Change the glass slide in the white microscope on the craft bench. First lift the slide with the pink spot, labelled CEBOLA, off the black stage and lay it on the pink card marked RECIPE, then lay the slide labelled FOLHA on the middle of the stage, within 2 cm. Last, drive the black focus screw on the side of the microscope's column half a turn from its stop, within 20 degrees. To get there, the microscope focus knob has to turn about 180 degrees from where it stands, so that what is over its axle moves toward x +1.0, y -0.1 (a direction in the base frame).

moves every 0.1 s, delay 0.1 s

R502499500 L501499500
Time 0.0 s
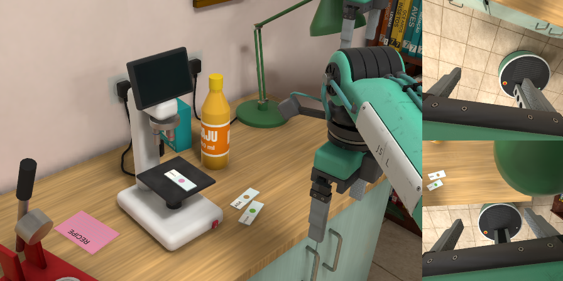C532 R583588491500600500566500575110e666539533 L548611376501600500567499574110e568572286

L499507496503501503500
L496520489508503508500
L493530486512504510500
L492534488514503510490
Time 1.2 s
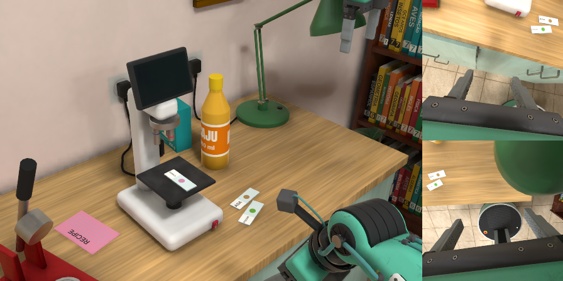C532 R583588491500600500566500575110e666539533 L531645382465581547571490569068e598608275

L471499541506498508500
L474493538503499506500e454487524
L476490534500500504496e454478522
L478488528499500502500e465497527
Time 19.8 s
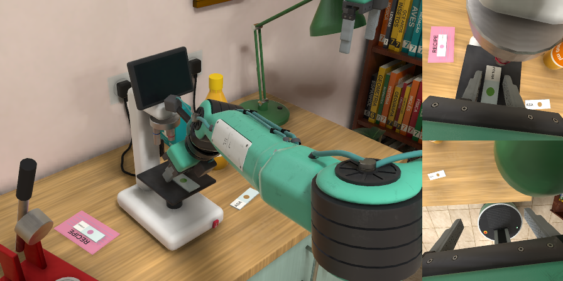C532 R583588491500600500566500575110e666539533 L484638439460580545574500567038e540573331

L517487499501485501500
L519489502501483502500
L519491505501483502500
L517492510501483501500
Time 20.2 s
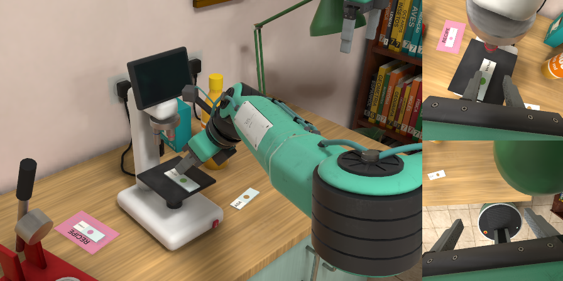C532 R583588491500600500566500575110e666539533 L491634440449578535557500582038e540570331

L514493514500482501491
L510494519499482501500
L506494522499483501478
L501494525499483501500
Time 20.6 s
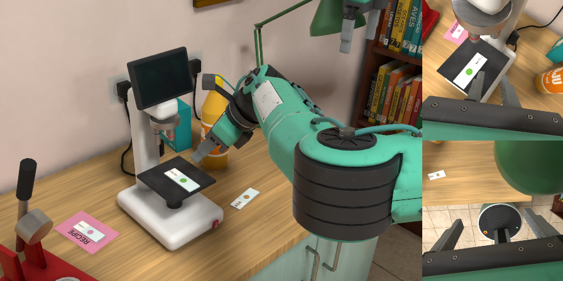C532 R583588491500600500566500575110e666539533 L495631447440578520533501594019e537571343

L496495527499483500484e496497551
L489496528498483500500
L482495527498483500500
L477497521498484500500
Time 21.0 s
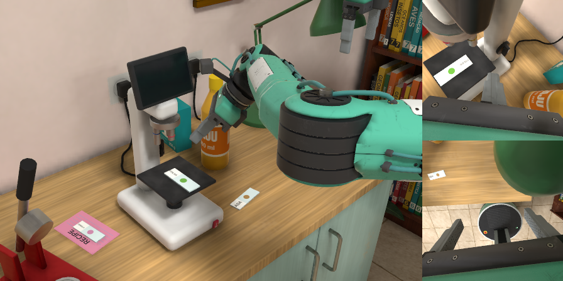C532 R583588491500600500566500575110e666539533 L491630459437578502507504600000e536570364

L475499515498486500500
L484500507499492500500
L495499501
hold
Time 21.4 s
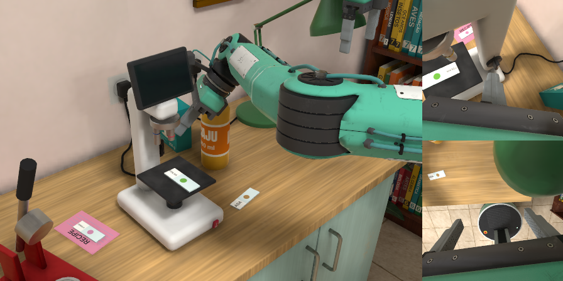C532 R583588492500600500566500575110e666539533 L482630465438578489490506599000e538572381

hold
hold
hold
L497507500
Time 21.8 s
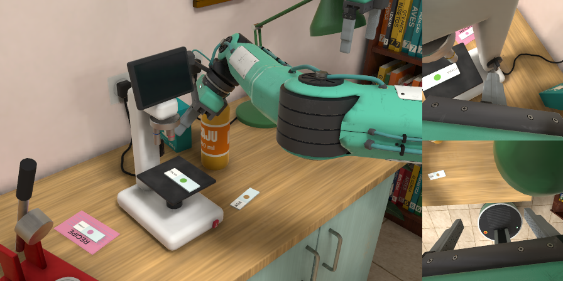C532 R583588492500600500566500575110e666539533 L482629464438578490491506599000e538572380

L492515499
L490519499e503508506
L491517499
L493508502
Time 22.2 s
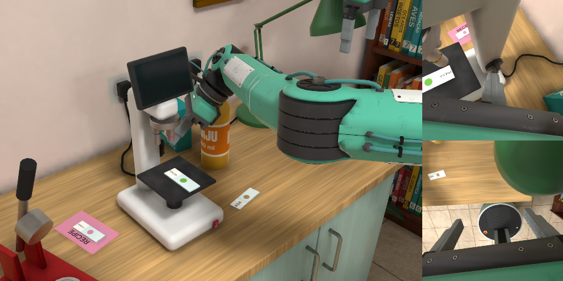C532 R583588491500600500566500575110e666539533 L478636464438578490491506599000e538574382

L494501506
L493495509
L493495509
L493496509
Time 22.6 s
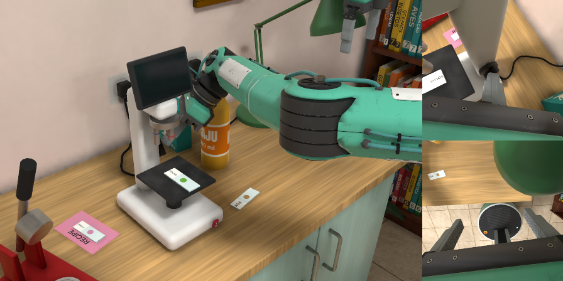C532 R583588492500600500566500575110e666539533 L475637467438578489491506599000e539576386

L493499508
L495502506
L498504504
L499506502
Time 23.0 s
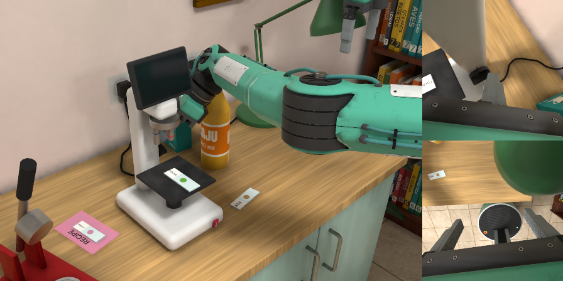C532 R583588492500600500566500575110e666538533 L472638470438578490491506599000e541576391

L500507501
L501507499
L501507498
L501509497
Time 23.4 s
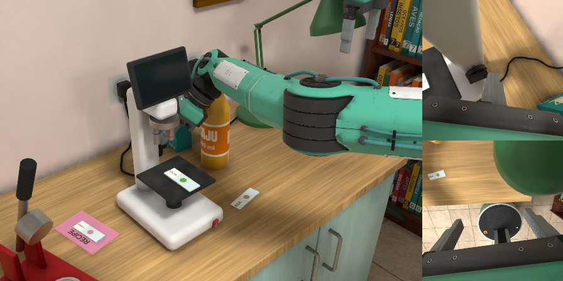C532 R583588492500600500566500575110e666539533 L472641471438578490491506599000e542579392

L502511497
L503512496
L504511495
L503506496
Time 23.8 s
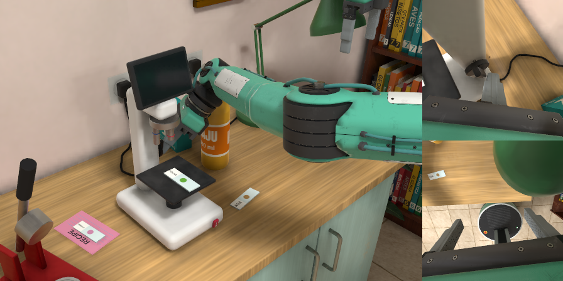C532 R583588492500600500566500575110e666539533 L473646470438578490491506599000e542581392

L502500498
hold
hold
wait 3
L502497499
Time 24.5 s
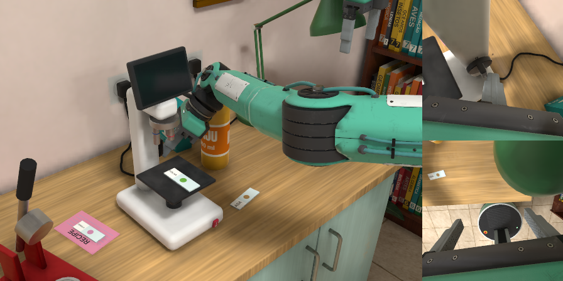C532 R583588492500600500566500575110e666538533 L473647469438578490491506599000e542582391

hold
hold
hold
L502493501e501496506
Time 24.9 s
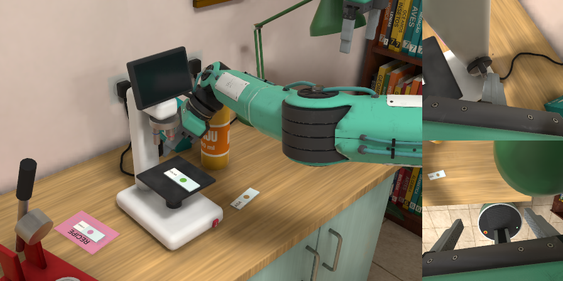C532 R583588492500600500566500575110e666538533 L473647469438578490491506599000e541581391

L503486503e501492506
L506477504
L510470502500500500518
L517471493
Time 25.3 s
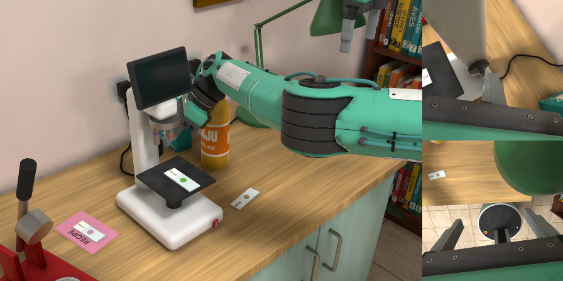C532 R583588492500600500566500575110e666539533 L474639471438578490491506599000e541578391

L525475485500500500540
Re498503500 L534478480500500500527e493487474
L537481481e494486476
L525489488e497493488
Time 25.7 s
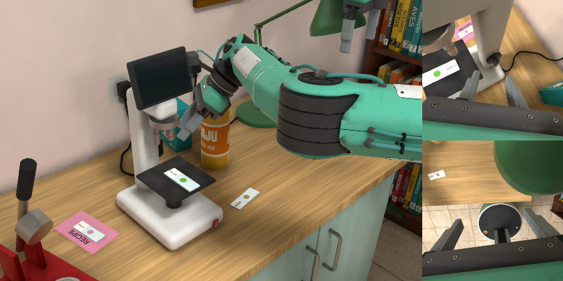C532 R583588491500600500566500575110e666539533 L486629464438578490491505599045e538571381

Le500500499
hold
hold
hold
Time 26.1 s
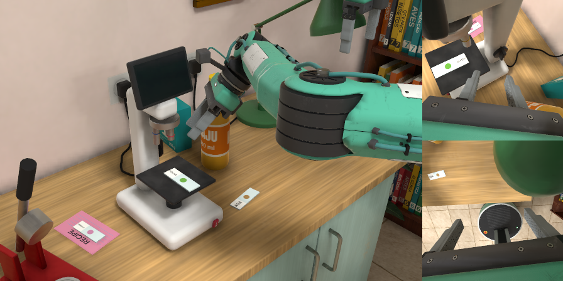C532 R583588492500600500566500575110e666540533 L490628462438578490491506599045e537569377

hold
hold
L502499500
hold
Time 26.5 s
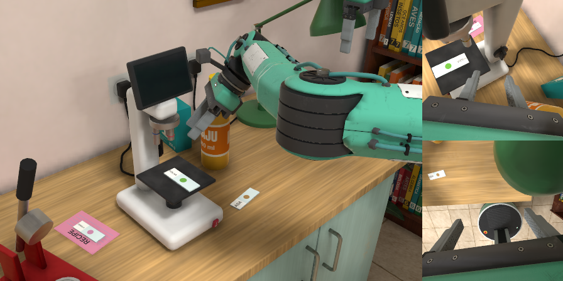C532 R583588491500600500566500575110e666539533 L490627462438578490491506599045e537569377

hold
hold
hold
hold
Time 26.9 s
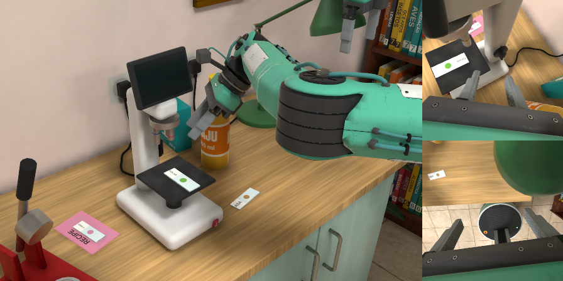C532 R583588491500600500566500575110e666539533 L490628462438578490491506599045e537569377

hold
hold
hold
hold
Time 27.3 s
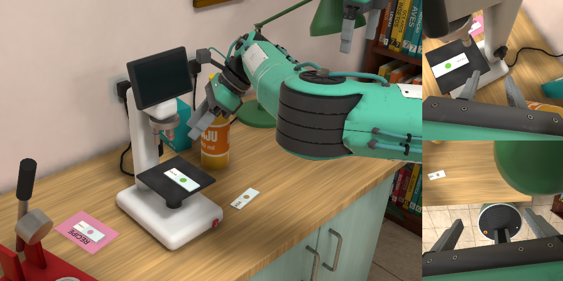C532 R583588491500600500566500575110e666539533 L490628462438578490491506599045e537569377

done
